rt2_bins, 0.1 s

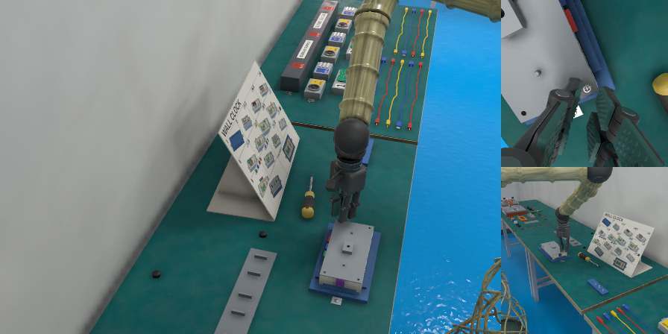R 549 -108 75, -1 -1 -100, 73 -69 0, 18. Base. Camera 480 1161 1105, 20 -79 -58, -97 -25 0

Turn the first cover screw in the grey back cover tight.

0 128 128 127 128 128 139 221 128 128 128
